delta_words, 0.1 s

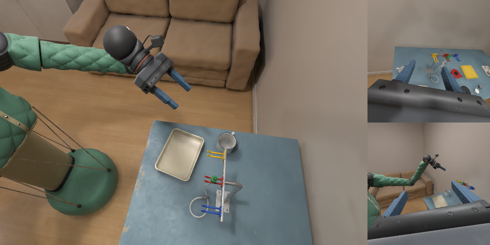R -472 348 -32, 57 7 82, 81 -23 -55, 110. L -14 439 335, 74 49 -45, -48 -7 -87, 66. Camera 925, -1 87 49, 100 1 0

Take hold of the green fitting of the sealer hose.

R right 0 tipaway 0 L right 7 down 9 near 55 tipaway 3 ccw 1 tipleft 5 close 6
